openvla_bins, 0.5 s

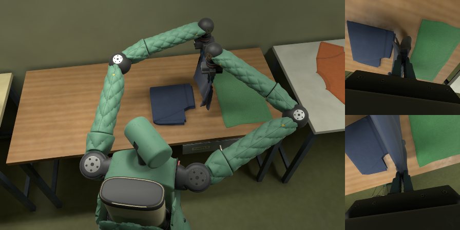R 209 -191 1690, 2 60 80, 100 -4 0, 7. L 181 -351 1812, 1 60 80, 99 -12 8, 8. Base. Camera 1656, -2 -60 -80

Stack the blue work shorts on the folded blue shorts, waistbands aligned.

117 143 144 128 128 128 16 117 143 145 128 131 128 13 128 128 128
